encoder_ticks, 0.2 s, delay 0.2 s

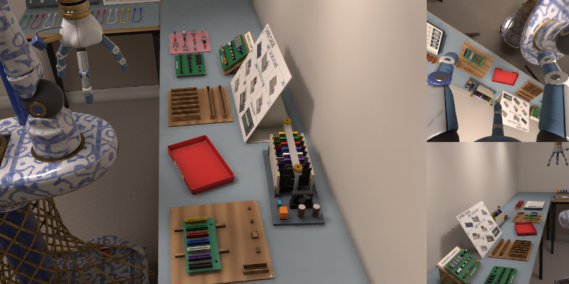R joints 8 -14 -31 93 -7 100 -130, 242 -214 500, 0 0 -100, 0 100 0, 142, tips 0 -82 147, 71 41 147, -71 41 147. Torso joints 574. Base. Camera 402 -1112 1003, 9 77 -63, 99 -15 -3
2143,1885,1697,3104,1964,3180,574,142,0,-82,147,71,41,147,-71,41,147,574,0,0,2048

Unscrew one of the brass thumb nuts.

2143,1885,1696,3103,1964,3181,571,142,0,-82,147,71,41,147,-71,41,147,574,79,-16,2027
